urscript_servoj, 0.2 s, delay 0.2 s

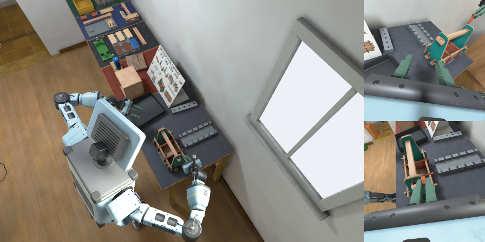R joints 107 64 -103 111 -52 36 -53, 468 -171 251, 20 79 -58, 97 -24 1, 8. L joints 119 93 -120 126 -60 22 -46, 420 299 248, 56 -68 -47, -77 -64 0, 56. Torso joints 488. Base. Camera 88 -609 1791, 30 38 -87, 78 -62 0
servoj([1.8638, 1.1160, -1.7923, 1.9457, -0.9111, 0.6283, -0.9214]) # right
rq_move(237) # right
servoj([2.0682, 1.6270, -2.0898, 2.2069, -1.0455, 0.3790, -0.7991]) # left
rq_move(126) # left
set_torso([0.488])
set_base([0.000, 0.000, 0.0000])

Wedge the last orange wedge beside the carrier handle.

servoj([1.8599, 1.0983, -1.7878, 2.0344, -0.9422, 0.6121, -0.8870]) # right
rq_move(254) # right
servoj([2.0680, 1.6270, -2.0896, 2.2071, -1.0474, 0.3789, -0.7971]) # left
